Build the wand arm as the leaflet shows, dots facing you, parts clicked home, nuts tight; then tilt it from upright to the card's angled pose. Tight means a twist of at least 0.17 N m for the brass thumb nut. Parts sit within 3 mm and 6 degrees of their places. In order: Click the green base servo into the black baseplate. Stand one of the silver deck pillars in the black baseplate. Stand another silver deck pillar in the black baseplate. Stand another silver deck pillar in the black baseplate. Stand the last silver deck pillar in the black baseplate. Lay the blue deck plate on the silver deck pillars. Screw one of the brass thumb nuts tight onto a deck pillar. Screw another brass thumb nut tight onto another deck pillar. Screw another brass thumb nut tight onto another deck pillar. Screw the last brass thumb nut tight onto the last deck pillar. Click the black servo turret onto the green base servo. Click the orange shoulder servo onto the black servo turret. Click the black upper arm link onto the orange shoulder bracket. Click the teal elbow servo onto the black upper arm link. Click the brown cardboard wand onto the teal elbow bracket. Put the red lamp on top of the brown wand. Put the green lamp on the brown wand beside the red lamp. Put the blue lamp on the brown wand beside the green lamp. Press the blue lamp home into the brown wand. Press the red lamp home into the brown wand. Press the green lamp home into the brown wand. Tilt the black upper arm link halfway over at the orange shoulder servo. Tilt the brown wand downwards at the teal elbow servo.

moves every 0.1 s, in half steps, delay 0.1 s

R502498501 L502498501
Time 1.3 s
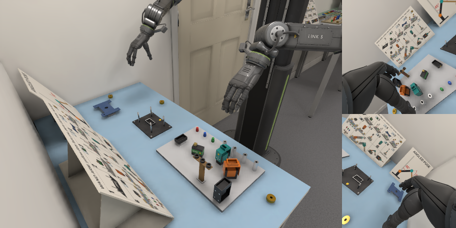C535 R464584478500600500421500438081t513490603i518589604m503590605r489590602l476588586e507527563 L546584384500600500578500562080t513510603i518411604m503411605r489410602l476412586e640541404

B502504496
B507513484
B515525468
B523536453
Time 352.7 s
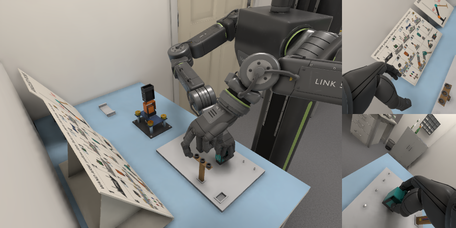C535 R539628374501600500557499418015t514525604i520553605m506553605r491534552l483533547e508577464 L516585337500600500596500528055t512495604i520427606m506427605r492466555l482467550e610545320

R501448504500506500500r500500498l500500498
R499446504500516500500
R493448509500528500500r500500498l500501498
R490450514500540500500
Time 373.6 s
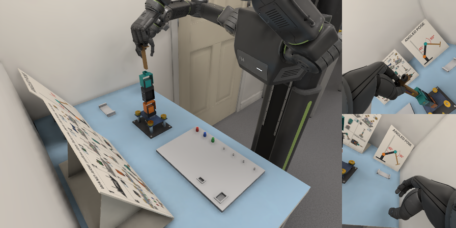C535 R467585499500600500404500471035t513515605i520562605m506563606r492534555l482533550e537545565 L474555431499600500578501563000t513468604i514453605m505462553r492465547l482465543e545502391

hold
hold
hold
L505498497
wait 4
L502502501497498503500
L502504501494496507500
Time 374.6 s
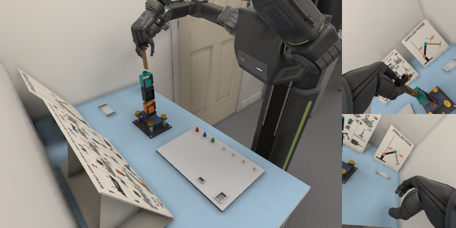C535 R467585499500600500404500471035t513515605i520562605m506563606r492534555l482533550e537545565 L474555431499600500578501563000t513468604i514453605m505462553r492465547l482465543e546502391

L504508501492496506500
L504510501
L504514499
L503518497
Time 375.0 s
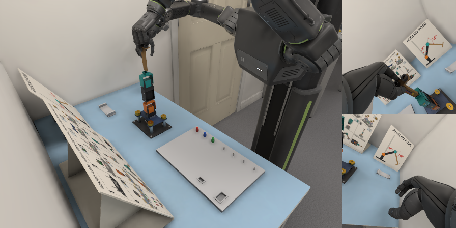C535 R467585499500600500404500471035t513515605i520562605m506563606r492534555l482533550e537545565 L474556432497600496577505564000t513468604i514453605m505462553r492465547l482465543e546502393

L503520497e489514495
L503518497e489516495
L502512499
hold
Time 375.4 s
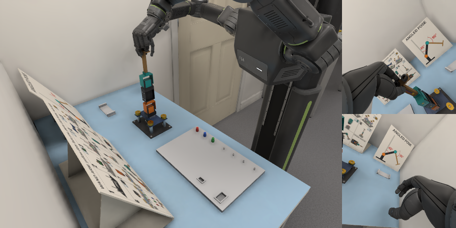C535 R467585499500600500404500471035t513515605i520562605m506563606r492534555l482533550e537545565 L474560431497600496577505564000t513468604i514453605m505462553r492465547l482465543e544503392

hold
L502502499t504479490i504521490r500499500
L502504499t505473486i506526485
L502510499t505472485i506527484
L502514499i506528484
L502518499
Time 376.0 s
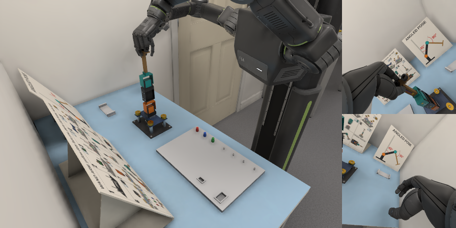C535 R468585499500600500404500471035t513515605i520562605m506563606r492534555l482533550e537545565 L474560431496600496577505564000t513467603i514453605m505462553r492464547l482465543e544504392

L502520499
L502520499500500500500
L501516498
L501508498
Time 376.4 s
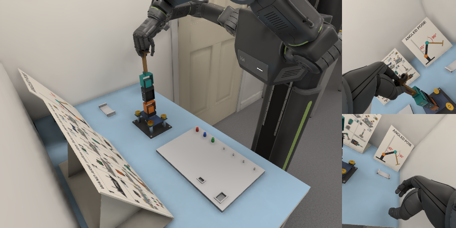C535 R468585499500600500404500471035t513515605i520562605m506563606r492534555l482533550e537545565 L474561432496600496576506564000t513466603i514453605m505462553r492464547l482465543e544504392

L501500498
L501494498
L502488499
hold
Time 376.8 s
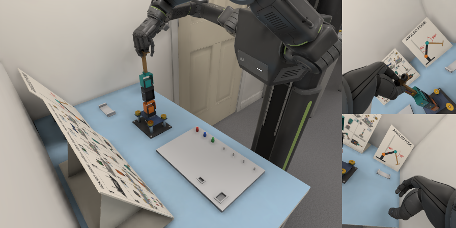C535 R467585499500600500404500471035t513515605i520562605m506563606r492534555l482533550e537545565 L474560432496600496576506564000t513467603i514453605m505462553r492464547l482465543e544504392

hold
Lt503472485
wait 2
R504498499 Lt502485494i503515494
Lt501500500i500501500
